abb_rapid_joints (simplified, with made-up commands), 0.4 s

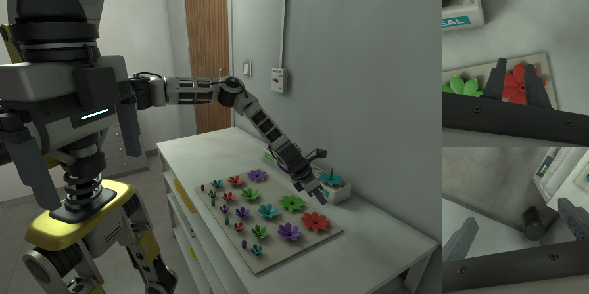R joints 145 48 -114 110 -51 97 -124, 349 -203 451, 0 0 -100, 0 100 0, 110. L joints 87 39 -123 71 -123 43 84, 619 344 90, 52 24 -82, 43 -90 0, 25. Torso joints 469. Base. Camera 583 -373 583, -37 83 -41, 92 38 -5
T_ROB_R: MoveAbsJ [144.9,48.2,-113.6,109.8,-51.0,97.1,-123.5], v10, fine, tool0;
T_ROB_R: g_MoveTo 110.0;
T_ROB_L: MoveAbsJ [86.9,38.7,-123.1,70.6,-122.8,43.1,84.0], v10, fine, tool0;
T_ROB_L: g_MoveTo 25.3;
Set_torso [468.7];
Set_base [0.0,0.0,0.0];

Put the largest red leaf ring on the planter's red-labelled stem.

T_ROB_R: MoveAbsJ [144.9,48.2,-113.5,109.6,-50.9,97.2,-123.6], v10, fine, tool0;
T_ROB_L: MoveAbsJ [83.8,33.7,-123.2,68.8,-123.4,44.6,89.2], v150, fine, tool0;
Set_torso [467.2];
Set_base [0.1,-0.1,0.0];
